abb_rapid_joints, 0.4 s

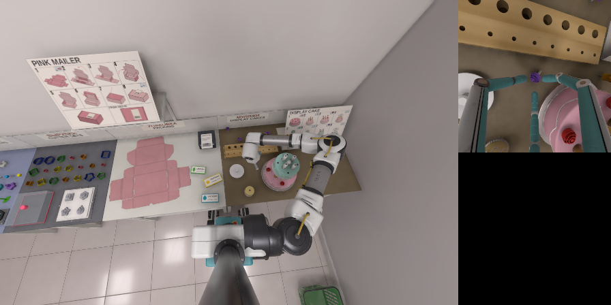R joints 92 40 -116 110 -114 76 3, 467 -192 48, 19 -23 -95, -30 -94 17, 35, tips 0 -24 199, 21 12 199, -20 12 199. Torso joints 410. Base. Camera 48 -10 1113, 42 -1 -91, -3 -100 0
MoveAbsJ [92.4,40.2,-116.5,110.0,-113.7,76.0,2.7], vmax, fine, tool0;
g_MoveTo 34.9;
Set_thumb [0.0,-24.3,199.0];
Set_index [20.5,11.8,199.1];
Set_middle [-20.4,12.0,199.2];
Set_torso [409.8];
Set_base [0.0,0.0,0.0];

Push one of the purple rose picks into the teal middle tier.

MoveAbsJ [89.4,26.5,-120.0,111.5,-125.4,91.6,24.2], vmax, fine, tool0;
g_MoveTo 35.4;
Set_thumb [0.0,-24.5,199.1];
Set_index [20.8,11.9,199.1];
Set_middle [-20.7,12.3,199.3];
